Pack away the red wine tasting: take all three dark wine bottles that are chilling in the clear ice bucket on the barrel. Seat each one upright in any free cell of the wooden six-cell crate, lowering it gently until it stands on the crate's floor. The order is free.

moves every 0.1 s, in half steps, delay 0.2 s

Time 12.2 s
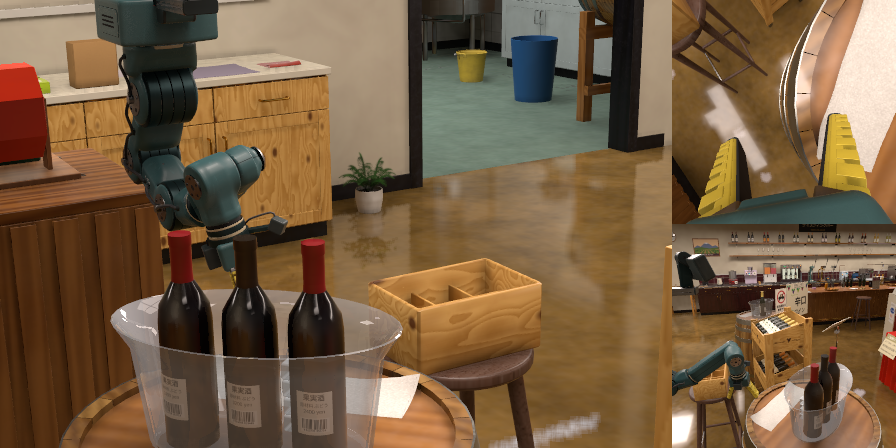C516 R460661685524597503524497403092e425633750

hold
R500498500
R500490500e500490500
R500478500e500478500
R500468500e500466500
R500460500e500460500
R500450500e501456498
R500448500e502456496
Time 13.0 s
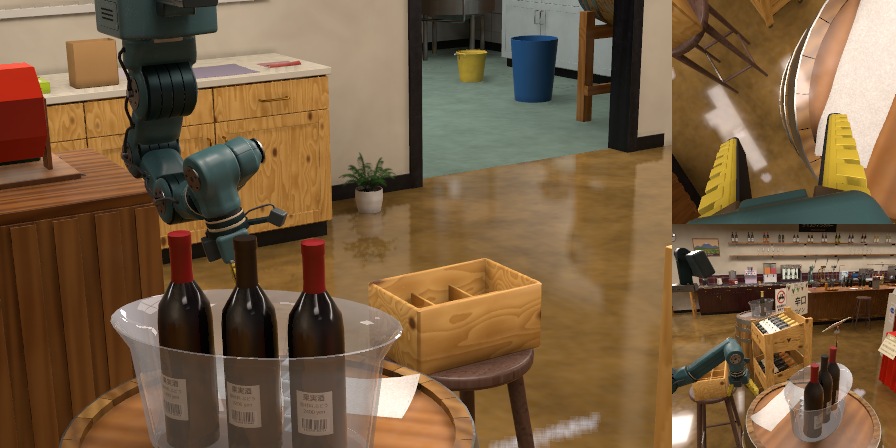C516 R460657685524597503524497403092e425628750

R500454500e501458498
R500460500e500458500
R500460500e500458500
R500458500e500458500
R500460500e500460500
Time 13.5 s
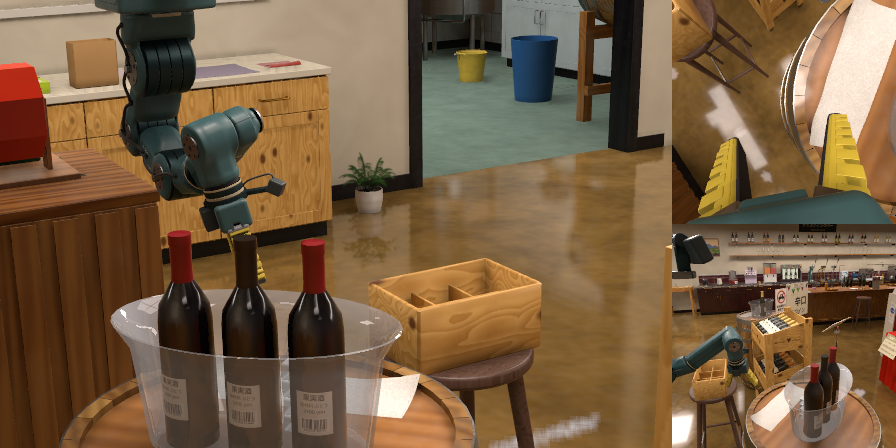C516 R460644685524597503524497403092e425617750

R500462500e500460500
R500460500e500460500
R500460500e500460500
R500460500e500460500
R500460500e500460500
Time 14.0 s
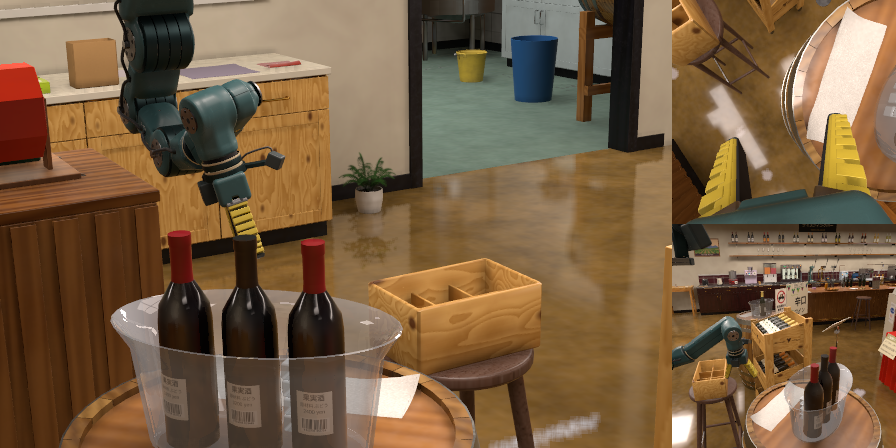C516 R460634685524597503524497403092e425606750

R500462500e500460500
R500462500e500462500
R500464500e500464500
R500464500e500464500
R500464500e500464500
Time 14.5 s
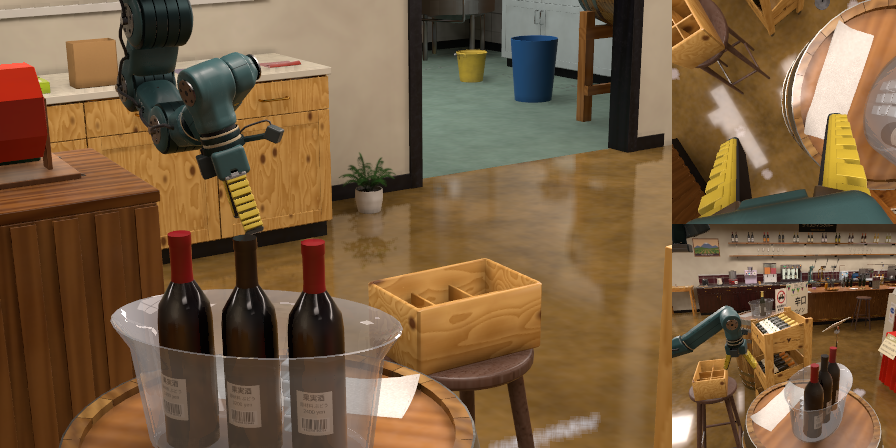C516 R460623685524597503524497403092e425595750

R500464500e500464500
R500464500e500464500
R500464500e500464500
R500466500e500466500
R500474500e499468502
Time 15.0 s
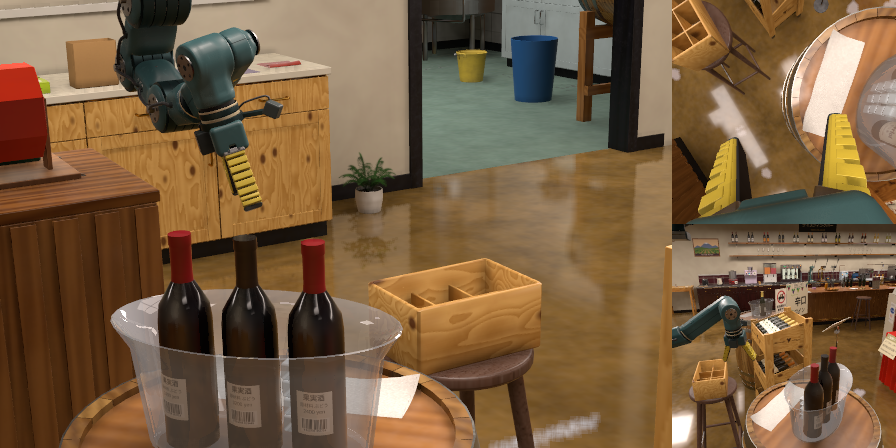C516 R460613685524597503524497403092e425586750

R500484500e498474504
hold
hold
hold
hold
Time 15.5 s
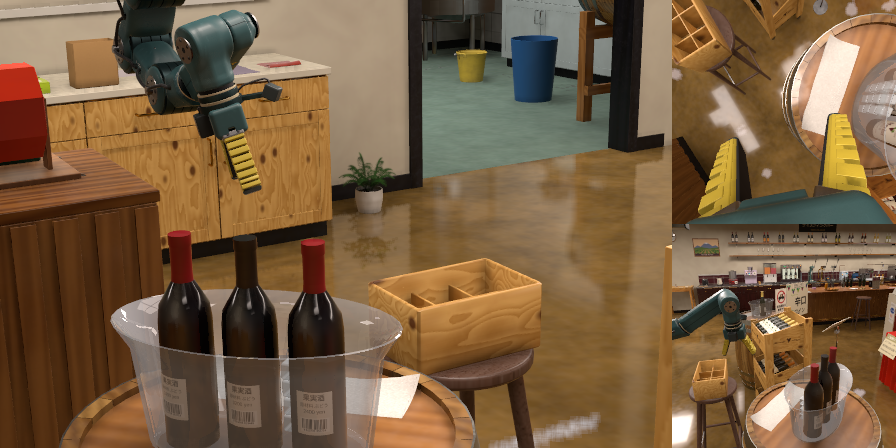C516 R460608685524597503524497403092e425579751

hold
B502500500
B512500500
B527500500
B537501500
B536501500
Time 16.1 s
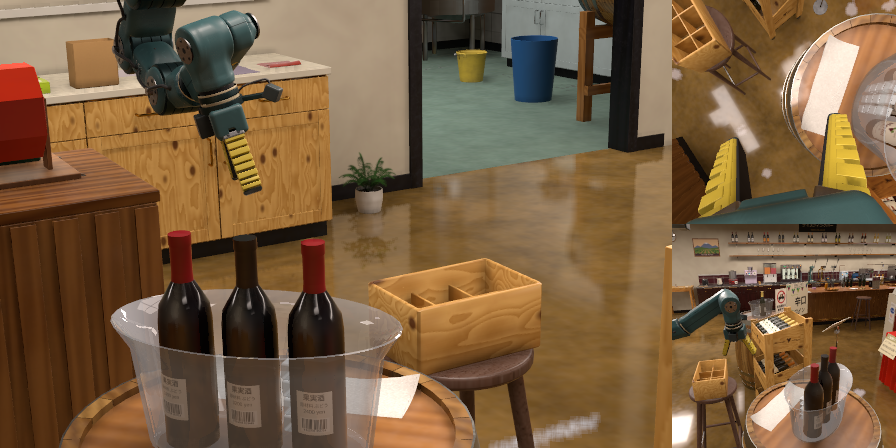C516 R461608684524597503524497403092e425579749

B523500500
hold
hold
hold
hold
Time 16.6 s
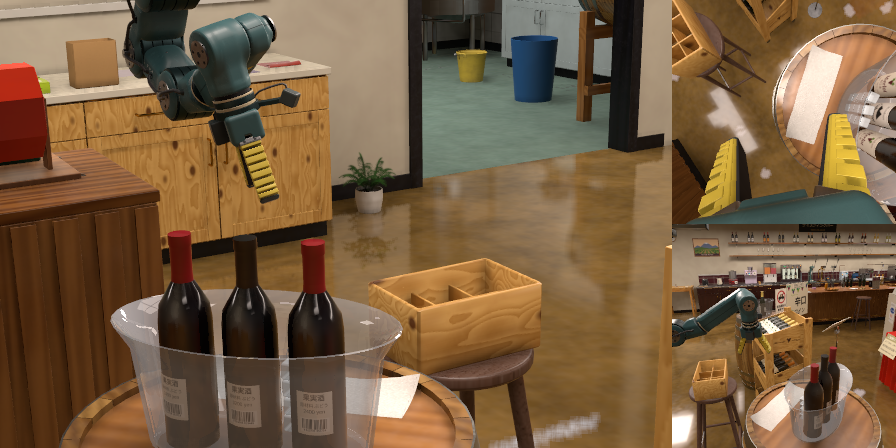C516 R468608671524597503524497403092e432579736

hold
hold
R496498491500506500474
R488494480501512498500
R479488464500522496500
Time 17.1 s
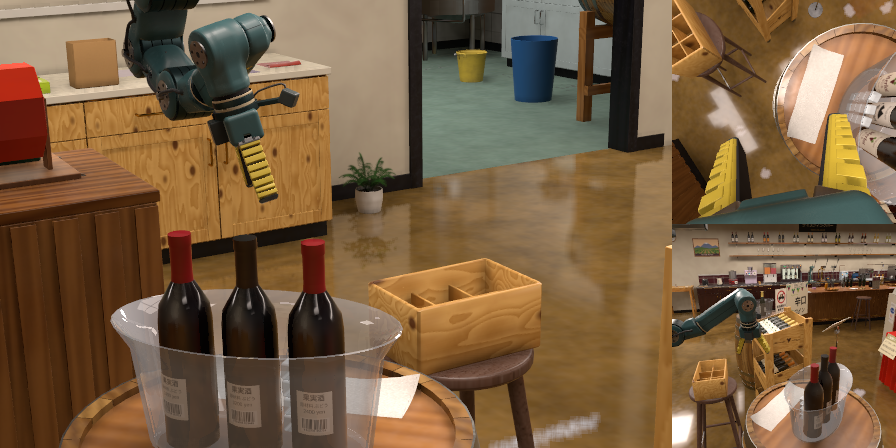C516 R467608672524597503523497403092e432579737

R474482452501530494500
R471480448501534494500
R470478450500536491500
R471478453500536491500
R471478453499536493500
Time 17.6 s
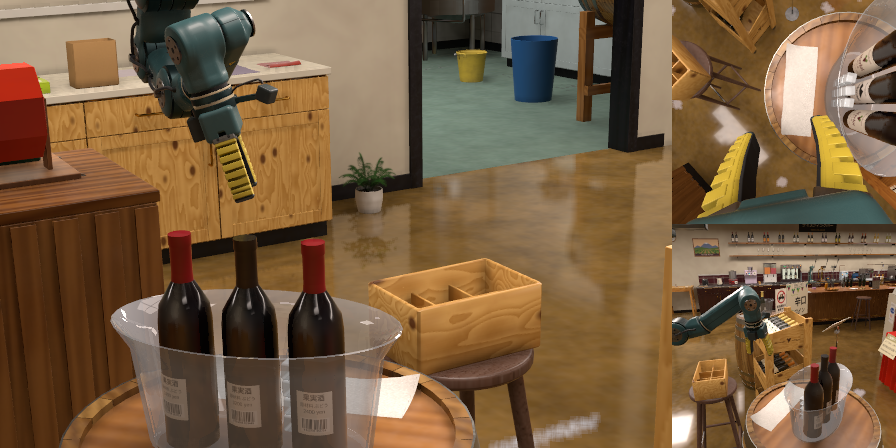C516 R461604661529596497499497400066e432577732

R473478454498536492500
R471478457498536492500
R472478455498536492500
R473478454498536492500
R471478453496536491500
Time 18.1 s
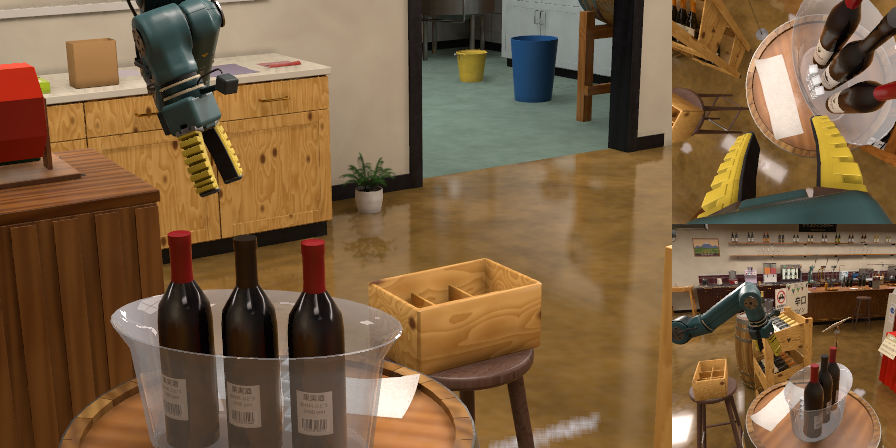C516 R453598648534593486466498406066e431575726

R470478454495536493500
R471480453495536493500
R470480450493536492500
R469482447492536494500
R469484443494536494500
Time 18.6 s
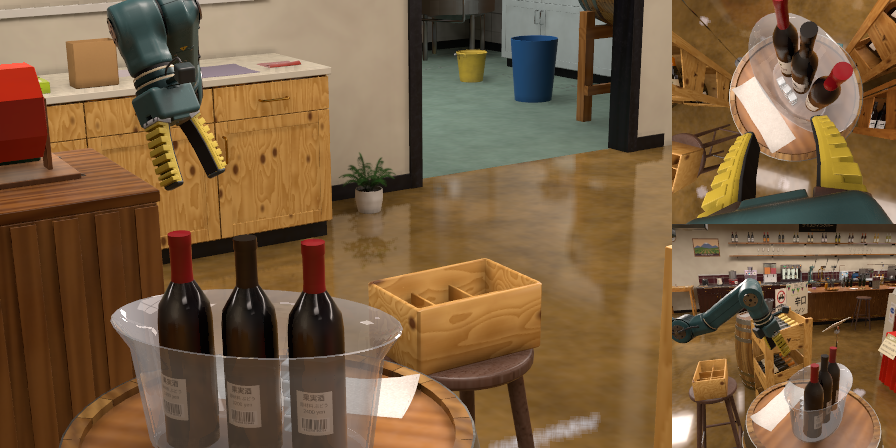C516 R445592636534590472437500422066e429573721

R470486434492536494500
R470494429492534494500
R479510434493526496500
R489520444494518499500
R497524464496510500500
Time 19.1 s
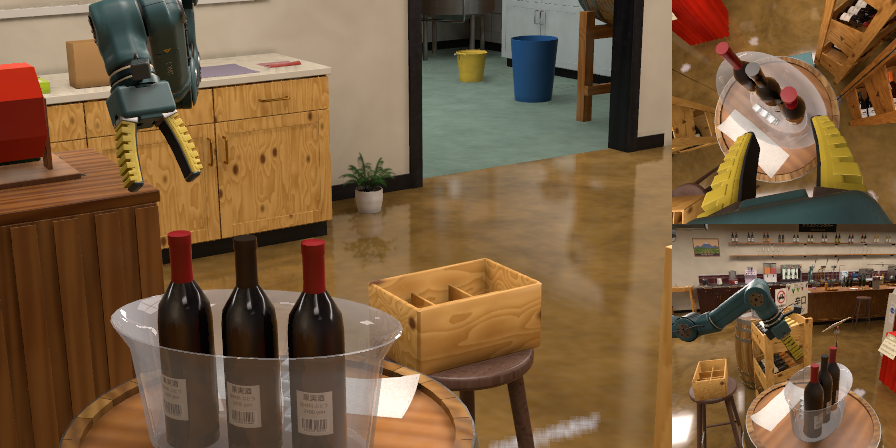C516 R437589619528586457416501446066e428570713

R502520479
hold
hold
hold
hold
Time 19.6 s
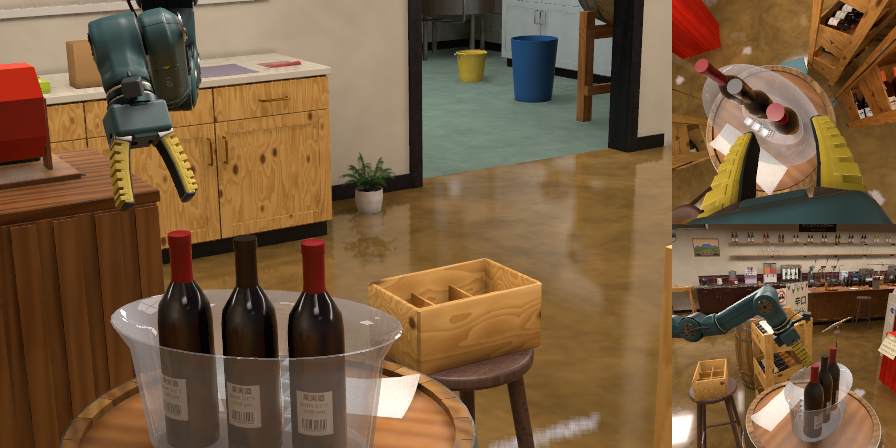C516 R437594612526585453413500451066e429570709

R509508500
R517518498
R522536489502498501500
R524550481
R523558474500498500500
R521558473
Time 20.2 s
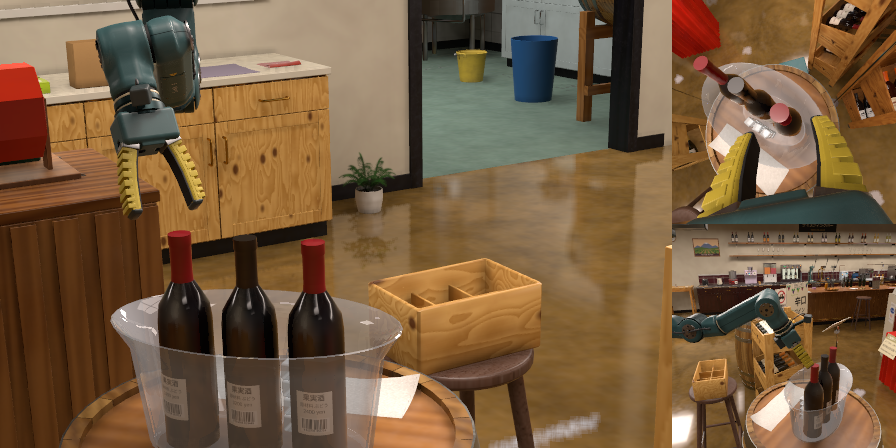C516 R440598611526585454413500451066e430571709

R517550473
R514542478
R509528484
R506516489
R503508495
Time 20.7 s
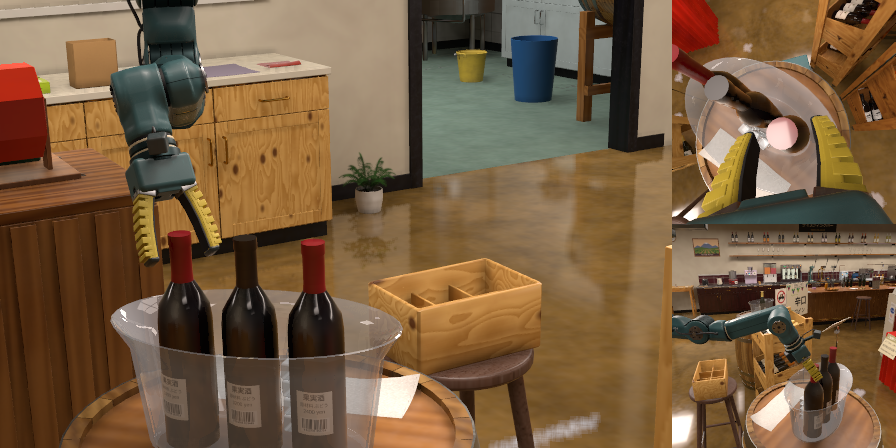C516 R445612604526585455413500450066e432573705

R501502498
hold
R500500500500500500460
R500500500500500500460
R500500500500500500460
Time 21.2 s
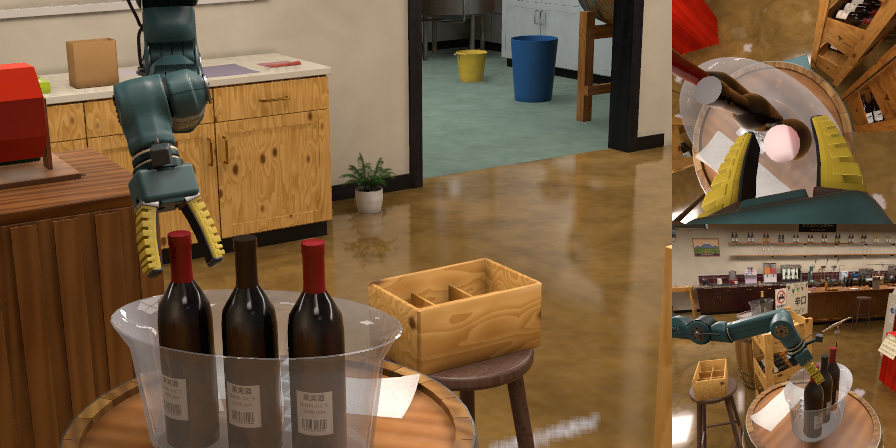C516 R446614603526585454413500450066e432573704

R500500500500500500460
R500500500500500500460
R500500500500500500468
hold
hold
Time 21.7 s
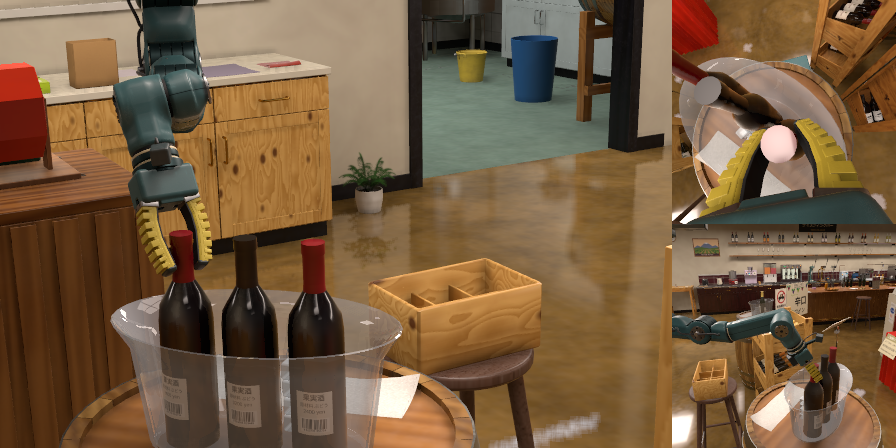C516 R446614603526585454413500450030e432573704

hold
hold
R500498500
R500490500
R501476498
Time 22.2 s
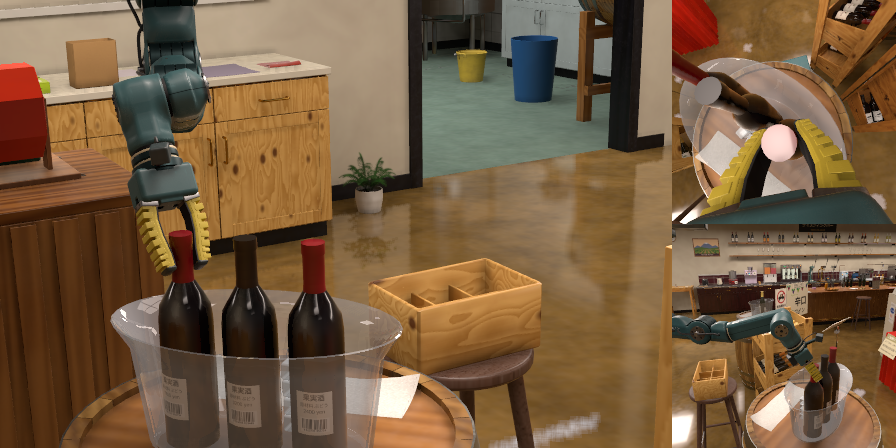C516 R445614603526585454413500450027e432573704

R502458496
R501428494
R499406493
R496386498
R498376499
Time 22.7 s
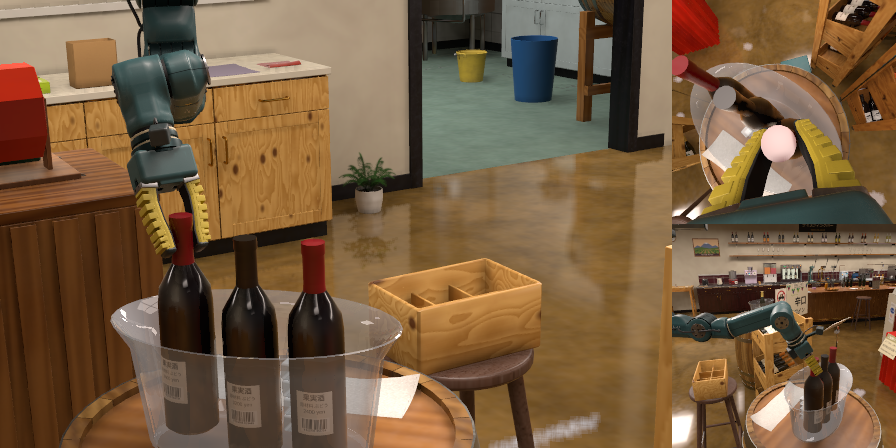C516 R446608603526585455413500450027e432571703

R498372499
R504378502
R511384517498498499500
R523394537498494499500
R538420564500490500500
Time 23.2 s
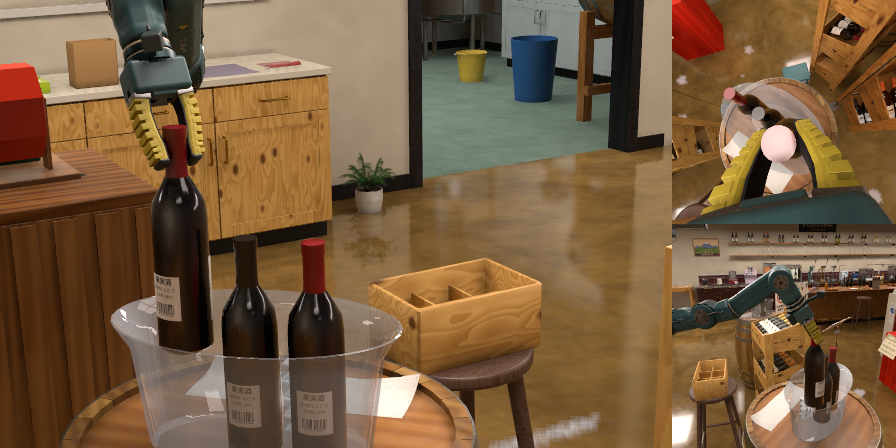C516 R446575604526585455413500450027e433559698

R550442579500486500500
R564468589500482500500
R571482588500480500500
R576494586502478501500
R581496582500476500500
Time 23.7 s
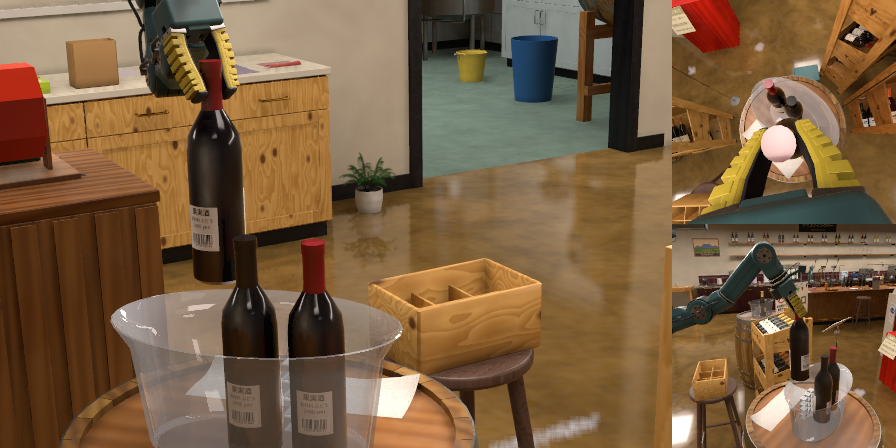C516 R458560622531585457420499440027e437556705

R584500579500474500500
R584504579501474498500
R585508578501472498500
R585508578500472500500
R585510578500472500500
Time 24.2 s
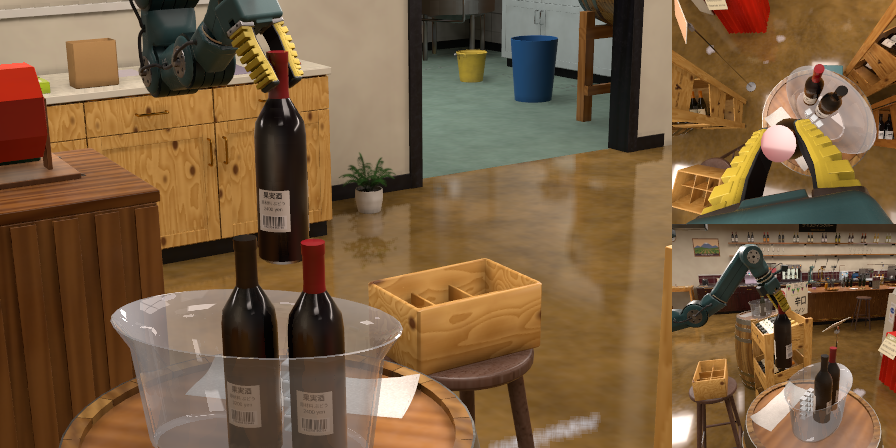C516 R480561644540585465434500425027e442562717

R585512578501472498500
R584514577503470499500
R583514578502470501500
R579516581500472500500
R578518583500472500500
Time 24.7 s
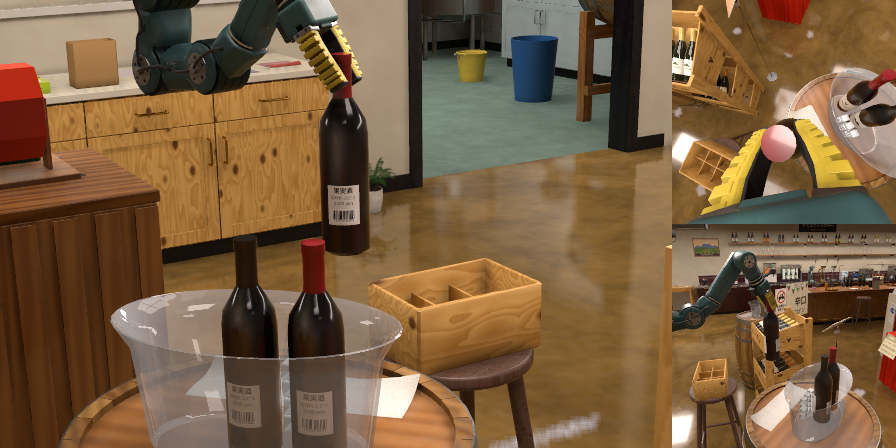C516 R502565665547585477456500410027e447566726

R575518584501472498500
R573518584501472498500
R568520589500472500500
R565520590500472500500
R562520592501472498500
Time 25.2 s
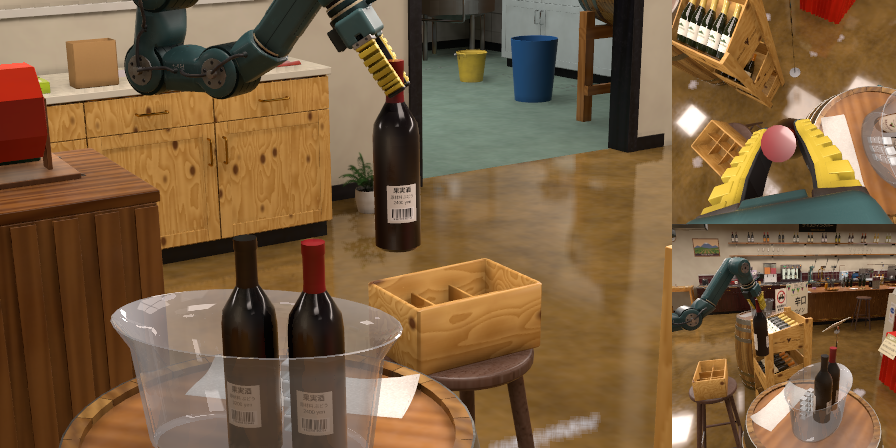C516 R523571687552585489480499402027e451569734

R556520594503472499500
R553520596502472501500
R549518599500474500500
R545518602500474500500
R543520602500474500500
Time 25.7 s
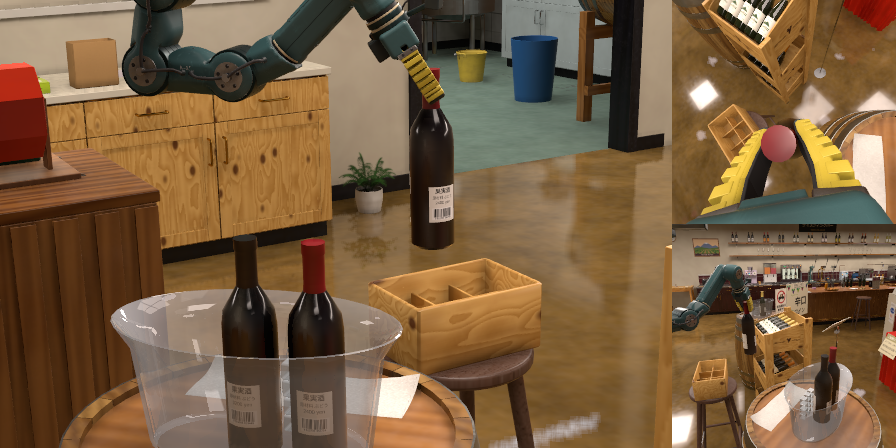C516 R537578710553585501503500400027e454572741

R540518603501474498500
R535518605501474498500
R532520606502474501500
R530518605502474501500
R529516606500476500500
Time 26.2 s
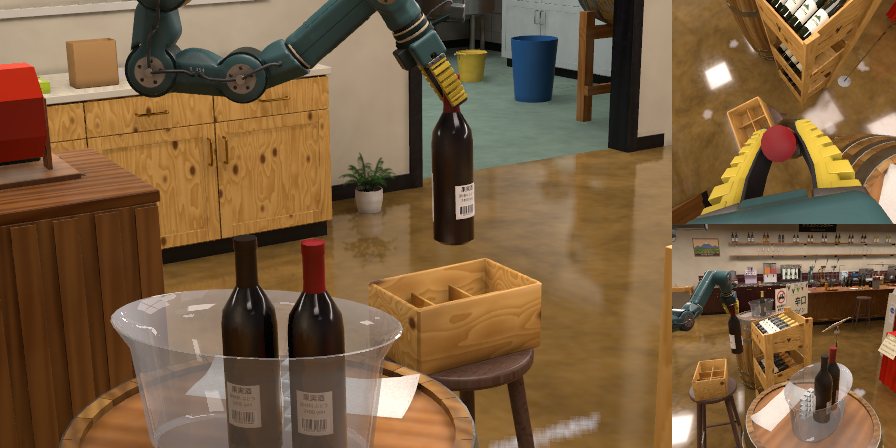C516 R549586740551585515529499404027e456574749

R526518607501476498500
R525518609501476498500
R524516608500476500500
R524516608500478500500
R525516606501480498500
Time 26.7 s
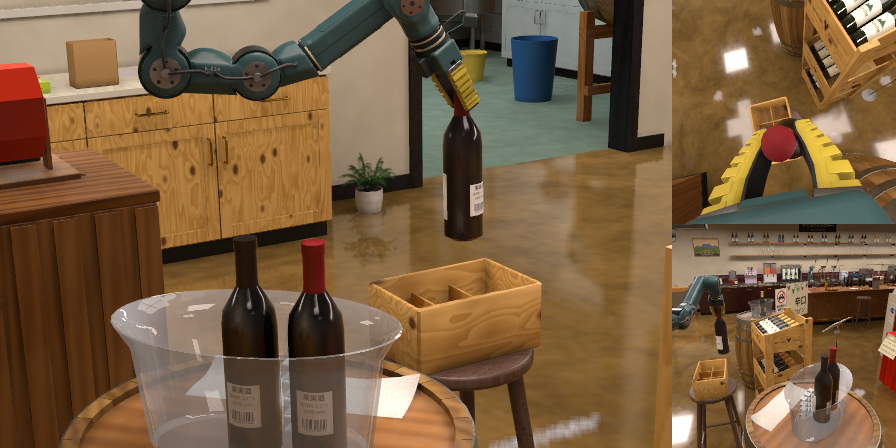C516 R555592766547585525547500412027e460574757

R527518605501480498500
R530520605500480500500
R530526600500482500500
R531530594501486498500
R529536577503488499500
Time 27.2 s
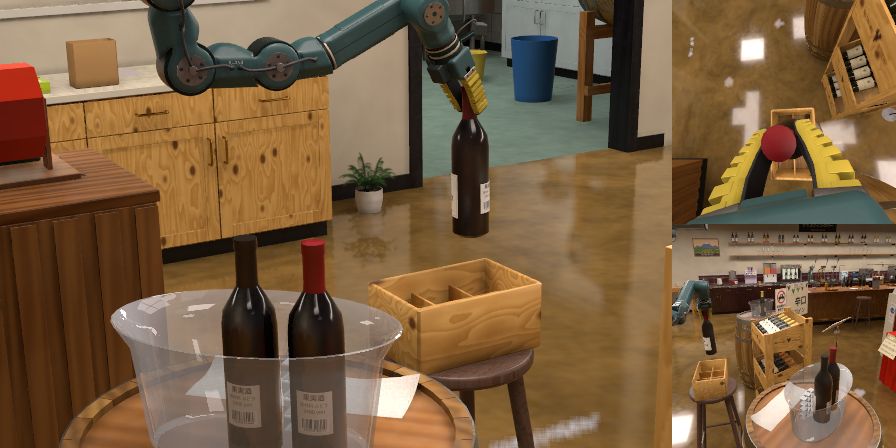C516 R563600798540585534565500424027e468571767

R527538560501492498500
R519538537501496498500
R512534520501498498500
R508524506
R504512500
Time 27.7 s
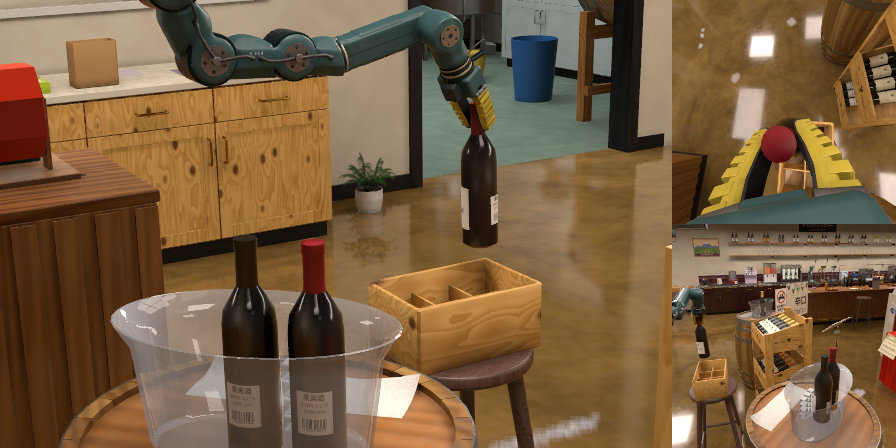C516 R569612815537585538571500430027e475569775

R504498497
hold
hold
hold
hold
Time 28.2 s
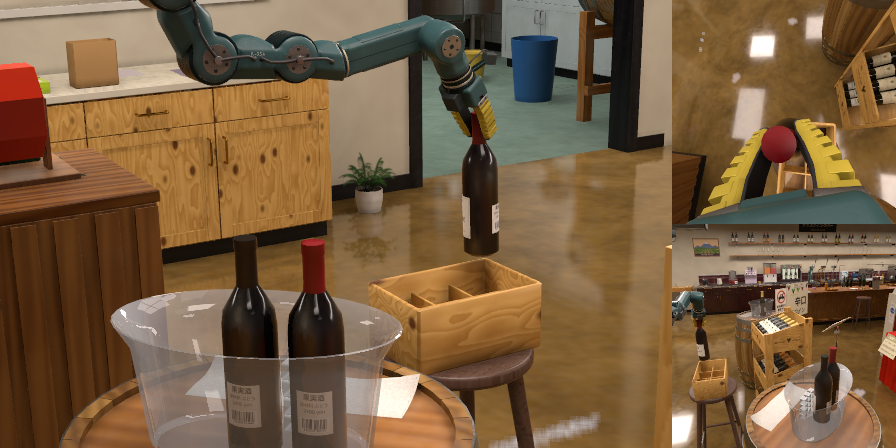C516 R570616815537585538571500430027e475570775

hold
R502492501
R504490502
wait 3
R502496501
R504500502499500502500
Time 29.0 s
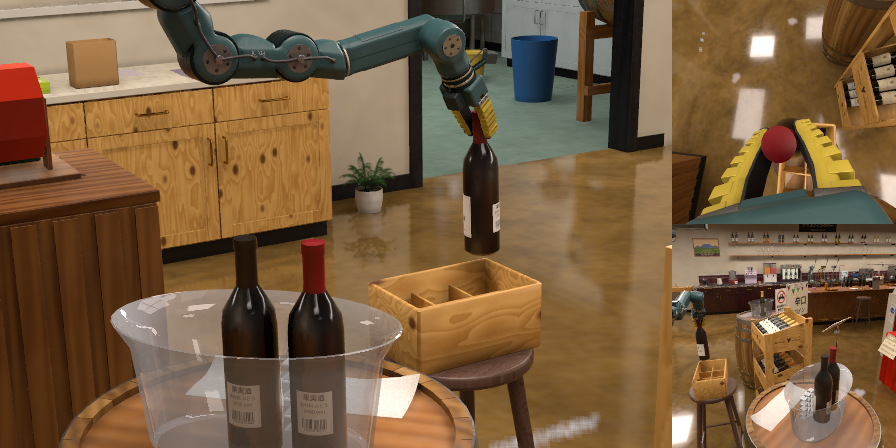C516 R570616816537585538571500430027e476569776

R504504502
R502504501499500502500
R502504501499500502500
R502508501
R504512502499500502500
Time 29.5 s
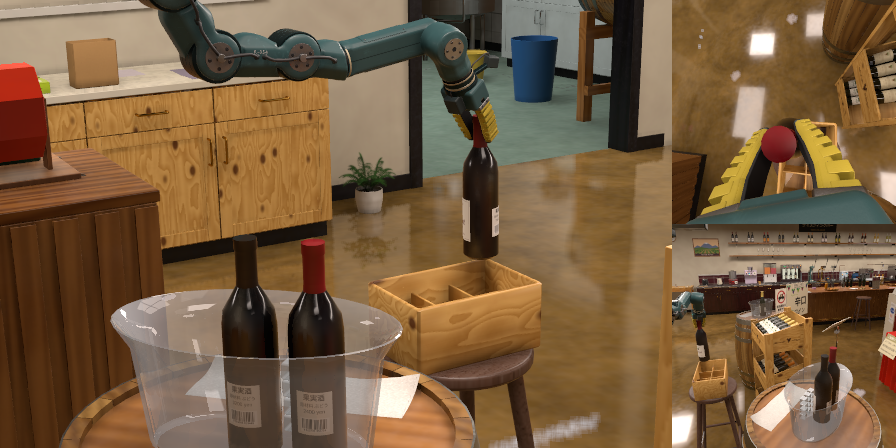C516 R570618816536586537571501430027e477569776

R502518501
R502526501
R500534500
R500538500500502500500
R502538501500504500500
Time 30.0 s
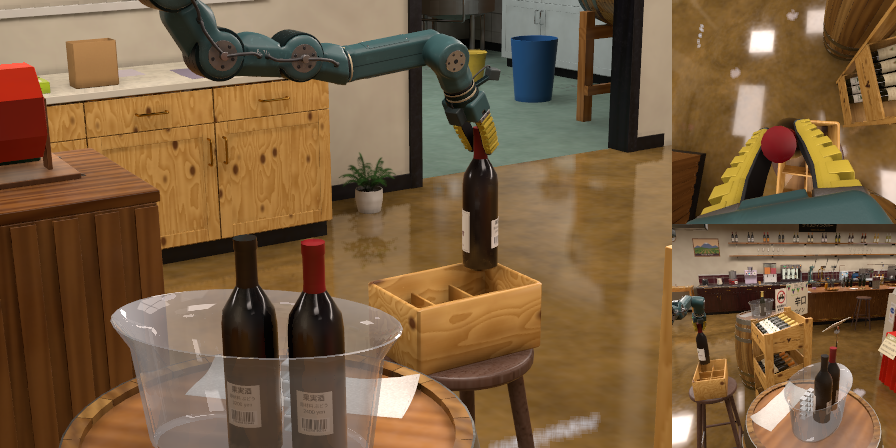C516 R570626816535586537571501430027e478569777

R503540499500506500500
R503542499500510500500
R501552498500514500500
R502556501500516500500
R501554498500514500500
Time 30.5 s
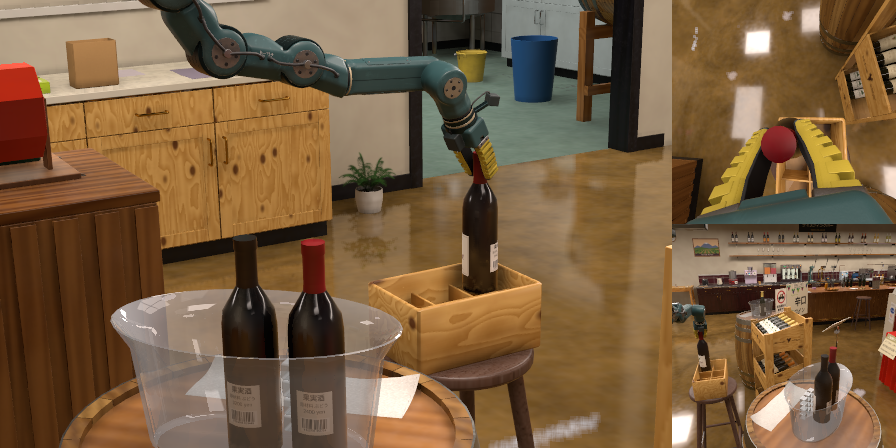C516 R571637816536586535568501427027e478572778

R502544501500512500500
R502534501500508500500
R504524502500504500500
R503516499
R503510499
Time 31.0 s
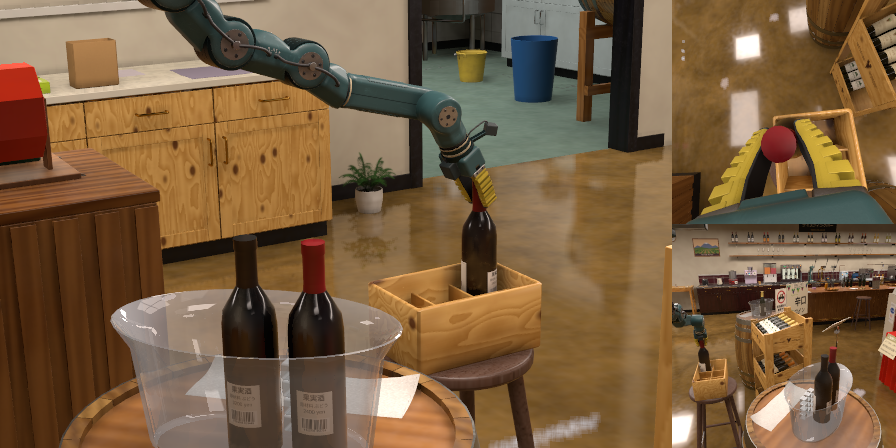C516 R570652816540586531559501420027e480574780

R502508501
R504504502
R504502502
R504500500
hold
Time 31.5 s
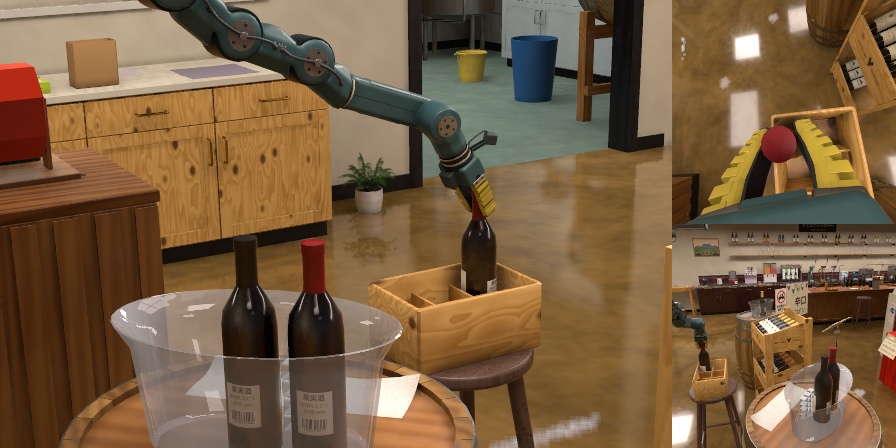C516 R570657816540586531559501419027e483572782

hold
hold
R504502502500500500540e502500501
R504498502500500500540e498506499
R500498500499500502539e493512496
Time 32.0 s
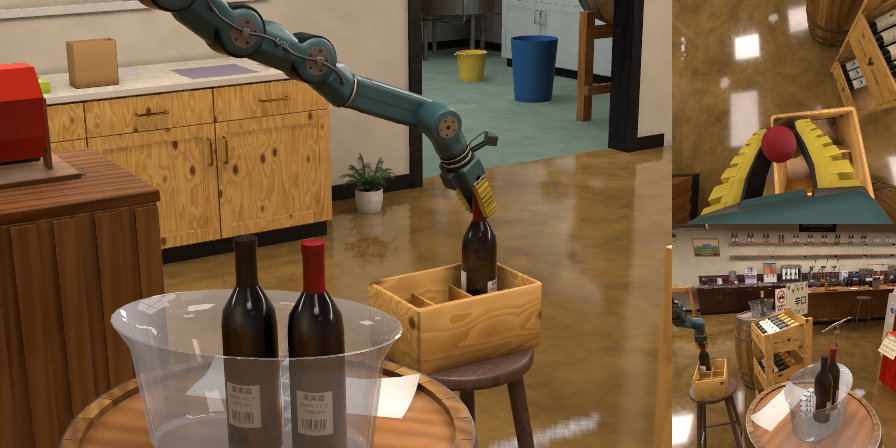C516 R571658816540586531559501419027e483571782

R493502496
R495492497
R495476497
R491456495e467530482
R490434490500502500500e459536478
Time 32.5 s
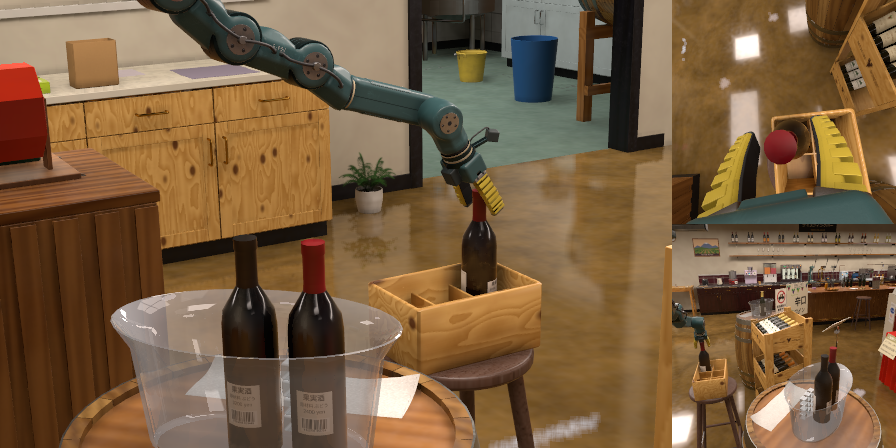C516 R571656816540586531559501419066e482574781

R481420472
R467420451500504500500
R456430433500508500500
R453440423500510500500
R452450413499510502500
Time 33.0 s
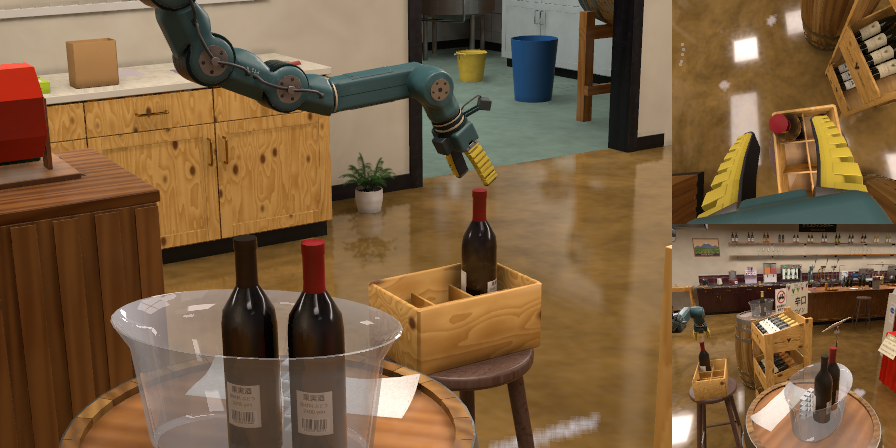C516 R567638810541586530557501418066e470583774

R450458412499510502500
R449462409500512500500
R448466406500512500500
R448468406501514503500
R448470406501516503500
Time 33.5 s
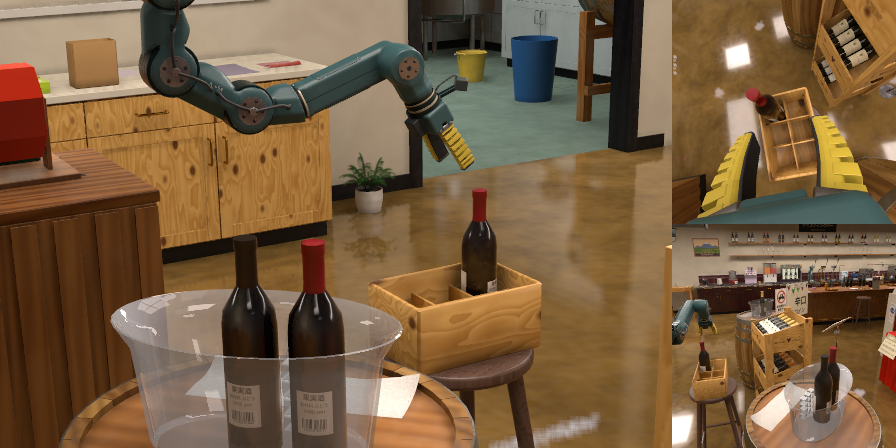C516 R552623786546585525548501412066e455591762

R448472406499518502500
R447474404498518499500
R449474405500520500500
R447476404499520502500
R450476403499522502500
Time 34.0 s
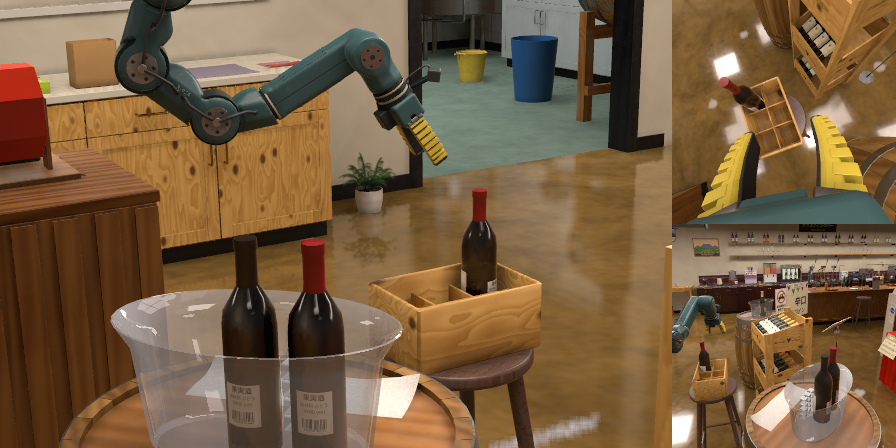C516 R538615761549585518534501406066e441593754

R448480402500524500500
R448480402500526500500
R446480401497526501500
R448480402497528501500
R448482402500528500500
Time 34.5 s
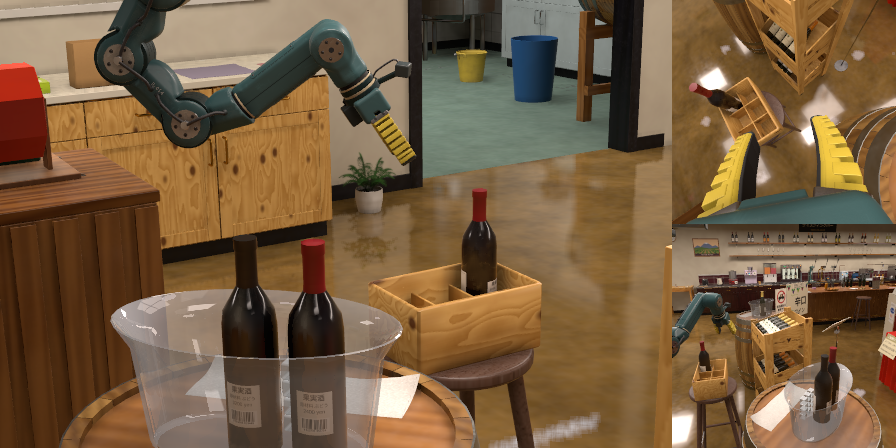C516 R524608735553585508513501401066e431593751

R448482402500530500500
R449482400499530502500
R449484400497530501500
R447486399498530499500
R447486399498532499500
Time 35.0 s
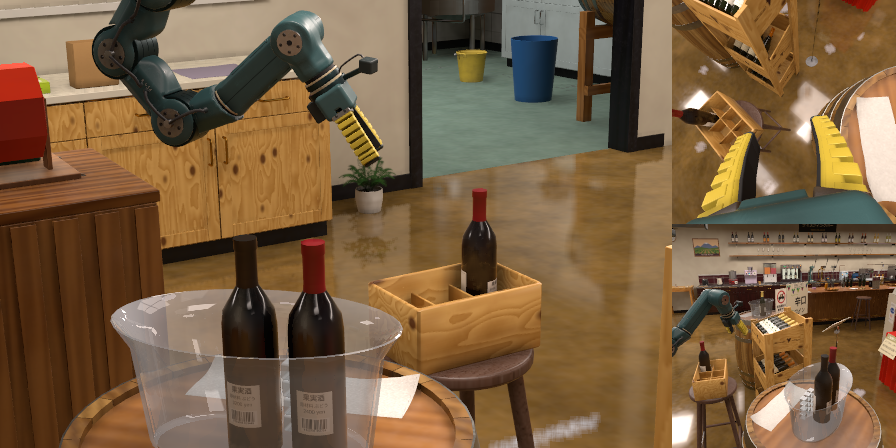C516 R512603712553584496490501401066e427593750

R447486399499532502500
R447486399499530502500
R448486397497530501500
R448488397497528501500
R448488397498526499500
